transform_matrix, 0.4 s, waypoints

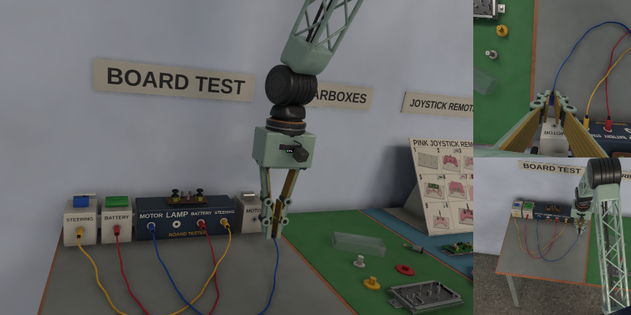R 237 -701 55, 0 2 -100, 100 -7 -1, 11. Base. Camera 603 -48 416, -35 -90 -25, -94 34 11
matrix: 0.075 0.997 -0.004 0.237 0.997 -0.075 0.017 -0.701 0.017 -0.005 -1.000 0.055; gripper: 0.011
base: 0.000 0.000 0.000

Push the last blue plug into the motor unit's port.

matrix: 0.004 1.000 0.004 0.248 1.000 -0.004 -0.001 -0.740 -0.001 0.004 -1.000 0.058; gripper: 0.000
